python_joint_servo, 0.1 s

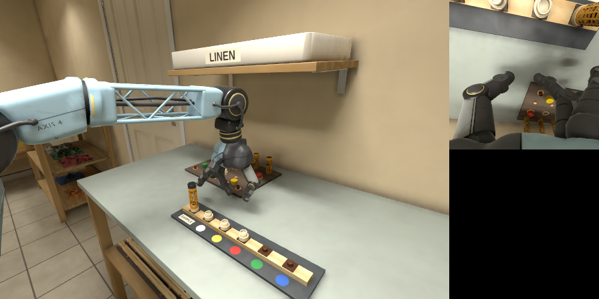R joints 17 12 23 86 -2 77 -106, 695 33 60, 11 5 -99, -37 93 1, 39, tips 0 -32 176, 30 124 157, 0 30 179, -30 121 160. Torso joints 78. Camera 358 -481 416, 48 81 -33, 85 -52 -5
arm.servo_j([0.304, 0.215, 0.408, 1.493, -0.043, 1.336, -1.847])
arm.gripper.move(0.039)
arm.move_thumb(0.000, -0.032, 0.176)
arm.move_index(0.030, 0.124, 0.157)
arm.move_middle(0.000, 0.030, 0.179)
arm.move_ring(-0.030, 0.121, 0.160)
torso.move(0.078)

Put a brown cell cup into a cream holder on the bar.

arm.servo_j([0.228, 0.289, 0.409, 1.416, -0.087, 1.386, -1.921])
arm.gripper.move(0.038)
arm.move_thumb(0.000, -0.031, 0.176)
arm.move_middle(0.000, 0.030, 0.178)
arm.move_ring(-0.030, 0.125, 0.156)
